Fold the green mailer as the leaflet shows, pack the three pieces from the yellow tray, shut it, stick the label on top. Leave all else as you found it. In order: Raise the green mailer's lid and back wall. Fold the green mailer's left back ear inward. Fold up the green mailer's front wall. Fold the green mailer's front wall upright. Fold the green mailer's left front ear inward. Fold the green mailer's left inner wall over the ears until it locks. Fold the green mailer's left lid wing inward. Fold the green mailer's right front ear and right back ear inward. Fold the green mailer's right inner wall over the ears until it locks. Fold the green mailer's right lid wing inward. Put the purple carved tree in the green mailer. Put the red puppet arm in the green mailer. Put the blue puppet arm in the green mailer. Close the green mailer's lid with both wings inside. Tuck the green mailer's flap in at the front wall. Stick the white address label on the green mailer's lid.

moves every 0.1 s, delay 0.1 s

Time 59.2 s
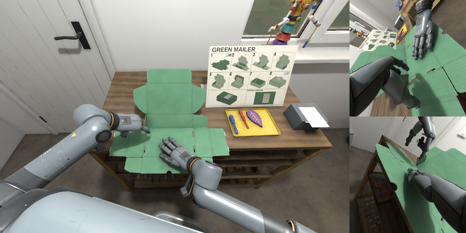C552 R500662317486597519440477577028t557603574i533642597m506653601r478644598e592612236 L460639338491597524404498473057t517503623i528403624m506456575r487460567e387595252 E515552

Ri499496505r500499500 L505514492494501508500
Ri499496505r500501499 L505521495496501505500
Ri499497504r500501498 L502522498
Ri499497503 L501519501
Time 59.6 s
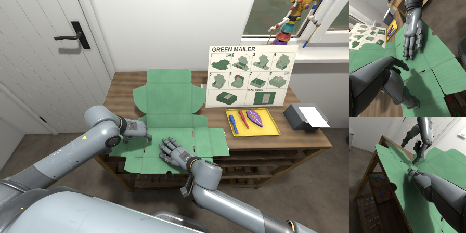C552 R500662317486597519440476577028t557603574i533642597m506653601r478644598e592612236 L461647334483597518404488474057t517503623i528404624m506456575r487460567e388596255 E515552

Rr500500498 L500518501
R504514496r500500498 L500514502
R504503496r500500497e505492518 L498513501
R503488496491500494500i500498502e508490520
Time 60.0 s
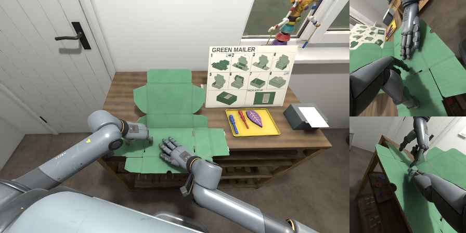C552 R500662317487598518440478577027t557603574i533641598m506652602r478643599e593612237 L462649335486597520404491475055t517503623i528406625m506456575r487460567e389597255 E515552

R502472497493501495500r500501497e509489519 Li500497501
R501465496496501498500i500502498m500480514r500500501 L497512501i500496501
R497464495500500503500i500503497m500498502
R494472494504499507500m500520485r500500501 Li501494499
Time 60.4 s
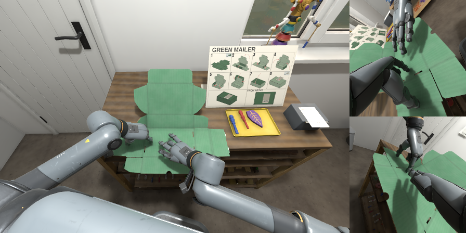C552 R500647314488598514441482579015t558603574i533641598m506628622r478643598e597608241 L462649335487597520403492475055t517503623i528408626m506456575r487460567e388597254 E515552

R491485490507498511500m500521484 Li501493498
R490495488509498514500m500516486
R490499487510498516500m500508492 Li501492498
R489499487510498516500 Li501492499
